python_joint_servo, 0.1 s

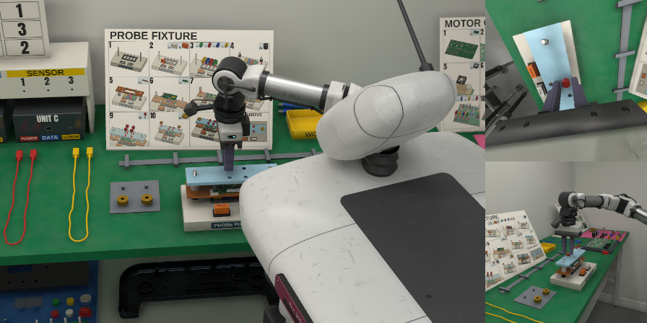R joints 51 108 -82 102 -70 94 -22, 721 22 116, 0 0 -100, 97 -26 0, 22. Torso joints 505. Camera -642 568 1205, 74 -32 -60, -37 -93 3
arm.servo_j([0.899, 1.893, -1.427, 1.789, -1.224, 1.634, -0.388])
arm.gripper.move(0.022)
torso.move(0.505)

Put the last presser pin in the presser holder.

arm.servo_j([0.902, 1.886, -1.435, 1.799, -1.232, 1.625, -0.384])
